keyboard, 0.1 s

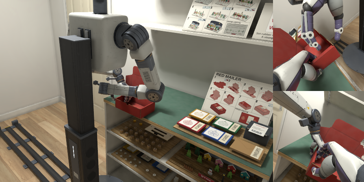R -115 636 1372, 8 89 45, 58 -41 71, 49, tips 15 15 124, 21 79 125, 4 79 125, -12 79 122, -27 81 109. L -67 706 1447, 0 100 0, -70 0 71, 3, tips 17 -41 123, 22 -60 125, 4 -59 125, -12 -58 120, -27 -58 110. Base. Camera 1590, 1 40 92, 100 -4 0

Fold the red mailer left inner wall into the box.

R> d1 f1 w1 L> x3 thumb 0 5 4 index 0 -2 1 middle 0 -2 1 ring 0 -1 0
